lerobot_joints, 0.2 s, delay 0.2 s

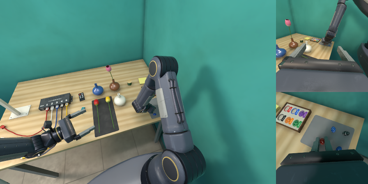R joints 0 58 -7 110 75 -51 159, 471 -325 18, 27 -60 -75, -91 -41 0, 17. L joints 24 40 1 120 75 69 16, 414 93 220, 25 -96 -9, -97 -25 0, 110. Torso joints 505. Camera 44 -30 775, 60 -25 -76, -39 -92 0
{"right_j1.pos": 0.2, "right_j2.pos": 58.0, "right_j3.pos": -6.6, "right_j4.pos": 110.2, "right_j5.pos": 75.4, "right_j6.pos": -50.8, "right_j7.pos": 159.2, "right_grip.pos": 16, "left_j1.pos": 23.5, "left_j2.pos": 39.6, "left_j3.pos": 0.9, "left_j4.pos": 120.5, "left_j5.pos": 74.6, "left_j6.pos": 68.6, "left_j7.pos": 15.8, "left_grip.pos": 100, "t1.pos": 504.5}

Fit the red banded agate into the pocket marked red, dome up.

{"right_j1.pos": 0.1, "right_j2.pos": 54.7, "right_j3.pos": -6.0, "right_j4.pos": 106.8, "right_j5.pos": 82.6, "right_j6.pos": -51.0, "right_j7.pos": 152.1, "right_grip.pos": 12, "left_j1.pos": 23.5, "left_j2.pos": 39.5, "left_j3.pos": 0.9, "left_j4.pos": 120.5, "left_j5.pos": 74.6, "left_j6.pos": 68.6, "left_j7.pos": 15.8, "left_grip.pos": 100, "t1.pos": 504.4}
